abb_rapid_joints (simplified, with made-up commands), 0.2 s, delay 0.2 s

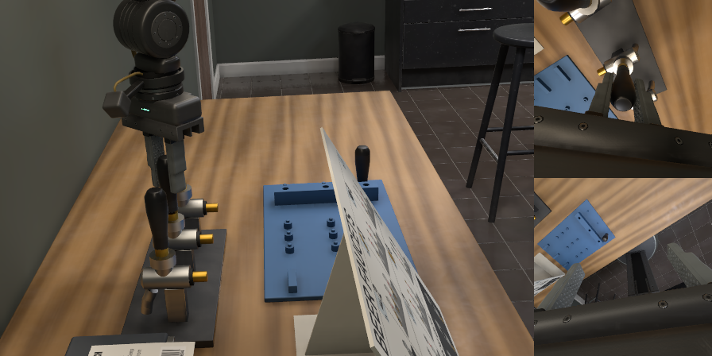R joints 150 -9 -131 96 -30 54 -158, 456 19 511, 0 0 -100, 0 -100 0, 110. L joints 100 50 -135 78 -54 14 -171, 532 516 167, 0 0 -100, 94 -34 0, 26. Torso joints 904. Camera 67 1291 552, 35 -85 -40, -93 -36 -5
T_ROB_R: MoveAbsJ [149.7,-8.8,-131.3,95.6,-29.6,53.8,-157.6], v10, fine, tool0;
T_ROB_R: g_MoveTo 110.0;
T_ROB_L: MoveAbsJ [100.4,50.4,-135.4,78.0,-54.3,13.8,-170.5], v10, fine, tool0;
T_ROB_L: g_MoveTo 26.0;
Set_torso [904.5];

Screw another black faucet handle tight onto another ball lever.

T_ROB_R: MoveAbsJ [149.7,-8.9,-131.3,95.5,-29.6,53.9,-157.7], v10, fine, tool0;
T_ROB_L: MoveAbsJ [100.2,50.3,-135.4,77.8,-54.3,13.8,-170.4], v10, fine, tool0;
T_ROB_L: g_MoveTo 36.0;
